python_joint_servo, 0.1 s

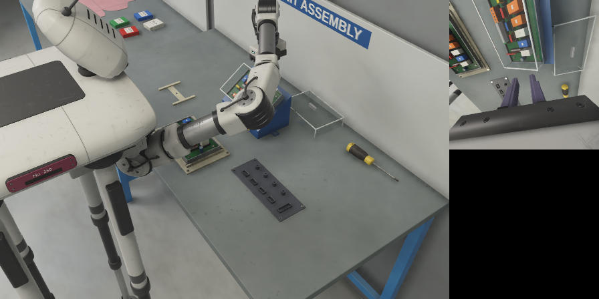R joints 40 115 -76 86 -69 110 -36, 741 44 224, -1 -12 -99, 100 -5 -1, 23. Torso joints 553. Base. Camera -52 -910 1044, 40 62 -68, 83 -55 -1
arm.servo_j([0.703, 2.007, -1.328, 1.509, -1.206, 1.923, -0.623])
arm.gripper.move(0.023)
torso.move(0.553)
base.move(0.000, 0.000, 0.000)

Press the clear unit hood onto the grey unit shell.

arm.servo_j([0.556, 2.007, -1.436, 1.227, -1.313, 1.949, -0.787])
